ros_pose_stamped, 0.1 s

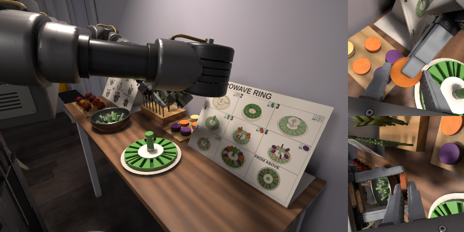R 522 69 170, -13 74 -65, 45 -54 -71, 7. L 515 85 167, 46 -54 -71, -76 -65 0, 46. Base. Camera 206 -695 497, 37 83 -43, 91 -42 -4
right_pose: {position: {x: 0.5223, y: 0.0686, z: 0.1705}, orientation: {x: -0.877, y: -0.241, z: -0.037, w: 0.414}}
right_gripper: {position: 0.0069}
left_pose: {position: {x: 0.5154, y: 0.0851, z: 0.1670}, orientation: {x: 0.838, y: -0.390, z: 0.346, w: 0.160}}
left_gripper: {position: 0.0462}
base: {forward: 0.0000, left: 0.0000, turn_left: 0.000}

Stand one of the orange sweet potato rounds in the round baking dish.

right_pose: {position: {x: 0.5223, y: 0.0687, z: 0.1712}, orientation: {x: -0.877, y: -0.241, z: -0.037, w: 0.414}}
right_gripper: {position: 0.0039}
left_pose: {position: {x: 0.5154, y: 0.0851, z: 0.1667}, orientation: {x: 0.838, y: -0.389, z: 0.346, w: 0.160}}
left_gripper: {position: 0.0602}
